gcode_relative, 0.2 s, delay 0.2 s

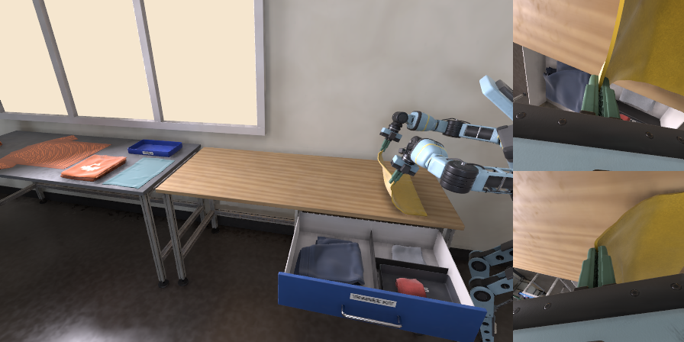R 700 -210 345, 26 37 -89, -88 -30 -38, 3. L 578 183 341, 37 12 -92, -88 -27 -39, 3. Base. Camera 455 1591 1031, 49 -76 -44, -85 -53 -3

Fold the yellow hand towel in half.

T1 G91 G1 X9.8 Y3.6 Z-7.2 A0.4 B-0.4 C-0.4 S1.1
T2 G91 G1 X10.0 Y3.9 Z-7.4 A0.4 B-0.5 C0.1 S0.0
